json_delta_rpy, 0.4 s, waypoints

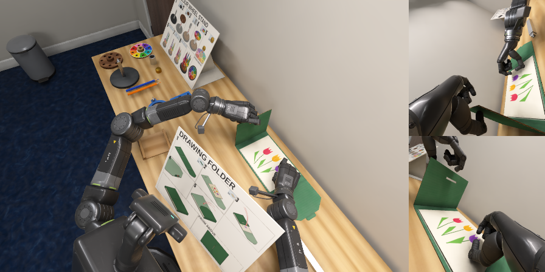R 764 -70 20, 41 38 -83, 80 29 53, 6, tips 19 32 104, 18 62 108, 6 43 74, -10 40 66, -21 39 60. L 778 104 135, 60 -31 -73, -21 83 -52, 24, tips 16 -18 106, 17 -70 108, 6 -43 74, -10 -40 66, -21 -39 60. Base. Camera 296 -208 885, 34 43 -84, 76 -64 -2

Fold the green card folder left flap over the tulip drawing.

{"right": {"position": {"x": 0.6, "y": 0.8, "z": -12.8}, "rotation": {"roll": 0.1, "pitch": -0.3, "yaw": -0.1}, "grip": 0.15, "thumb": {"thumb_x": 0.6, "thumb_y": -9.9, "thumb_z": 2.7}, "index": {"index_x": 0.3, "index_y": 0.5, "index_z": -0.5}, "middle": {"middle_x": -0.2, "middle_y": -0.3, "middle_z": -0.3}, "ring": {"ring_x": 0.0, "ring_y": 0.0, "ring_z": 0.3}, "little": {"little_x": 0.0, "little_y": 0.0, "little_z": -1.1}}, "left": {"position": {"x": -3.1, "y": 2.6, "z": -6.0}, "rotation": {"roll": 1.3, "pitch": 0.6, "yaw": -1.7}, "grip": 0.21, "thumb": {"thumb_x": 0.1, "thumb_y": 0.2, "thumb_z": -0.3}, "index": {"index_x": 0.3, "index_y": 7.8, "index_z": 0.1}, "middle": {"middle_x": -0.6, "middle_y": -0.1, "middle_z": 0.0}, "ring": {"ring_x": 0.3, "ring_y": -0.2, "ring_z": -0.7}, "little": {"little_x": -0.3, "little_y": 0.0, "little_z": -0.1}}, "base": {"forward": 0.0, "left": -0.1, "turn_left": 0.0}}
